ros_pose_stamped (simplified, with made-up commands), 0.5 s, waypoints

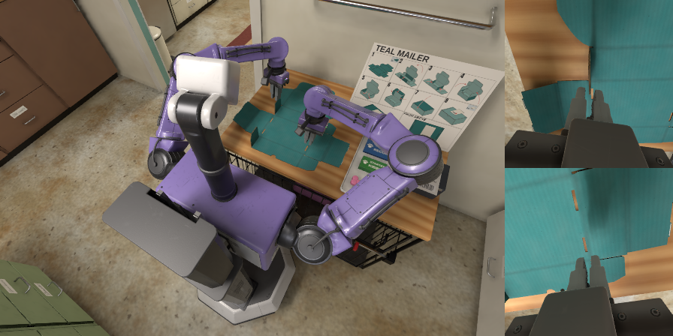R 457 -86 71, 1 0 -100, -1 -100 0, 8. L 591 129 102, 0 0 -100, -22 -98 0, 12. Base. Camera -126 -226 798, 43 31 -85, 50 -86 -7
right_pose: {position: {x: 0.4568, y: -0.0865, z: 0.0707}, orientation: {x: -1.000, y: 0.003, z: -0.004, w: 0.002}}
right_gripper: {position: 0.0085}
left_pose: {position: {x: 0.5913, y: 0.1288, z: 0.1023}, orientation: {x: 0.994, y: -0.109, z: 0.000, w: 0.001}}
left_gripper: {position: 0.0123}
base: {forward: 0.0000, left: 0.0000, turn_left: 0.000}

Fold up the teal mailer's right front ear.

right_pose: {position: {x: 0.4005, y: -0.1667, z: 0.0374}, orientation: {x: -1.000, y: 0.002, z: 0.002, w: 0.001}}
right_gripper: {position: 0.0000}
left_pose: {position: {x: 0.5148, y: 0.0530, z: 0.0837}, orientation: {x: 0.779, y: -0.626, z: -0.002, w: -0.002}}
left_gripper: {position: 0.0858}
base: {forward: 0.0001, left: 0.0000, turn_left: -0.001}
